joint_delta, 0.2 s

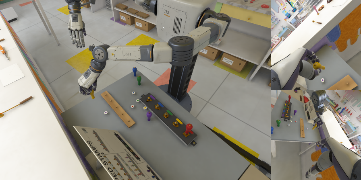R joints -39 117 42 97 129 -55 -32, 540 -319 1113, 0 0 -100, 65 76 0, 96, tips 15 -12 123, 21 106 124, 4 106 125, -13 107 122, -28 104 102. L joints 98 5 -101 62 73 -59 52, 706 -52 1016, 1 0 -100, -98 21 -1, 20, tips 15 -28 124, 24 -62 125, 6 -63 125, -10 -41 57, -22 -42 51. Torso joints 695. Base. Camera 885 500 1638, -42 -48 -77, -71 70 -5

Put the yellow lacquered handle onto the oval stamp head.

R499500500499500500499500r500500500 L526558481613455419677485t500484496i499507498m500508497r500499499l500499500 B500500500
